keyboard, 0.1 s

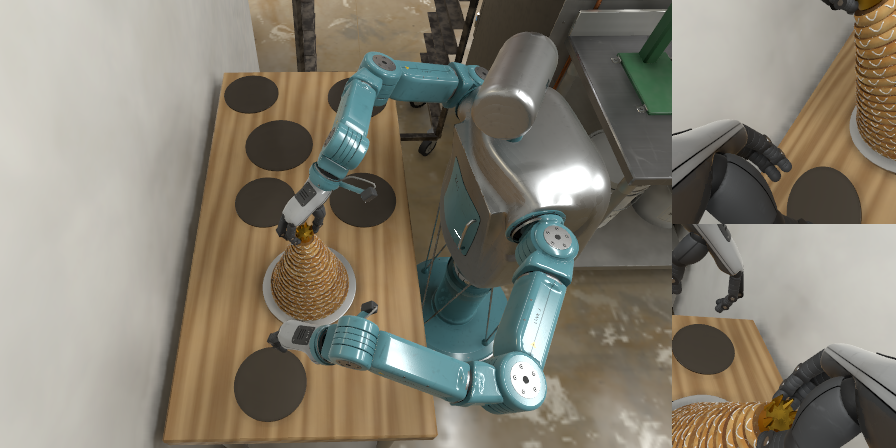R -61 831 507, 0 100 0, -85 0 -52, 29, tips 15 24 125, 21 68 125, 4 69 125. L -61 894 281, 0 100 0, 93 0 -36, 55, tips 15 -12 125, 21 -81 126, 4 -82 125. Base. Camera 1976, 0 84 54, 100 -1 0

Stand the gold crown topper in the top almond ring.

R> x15
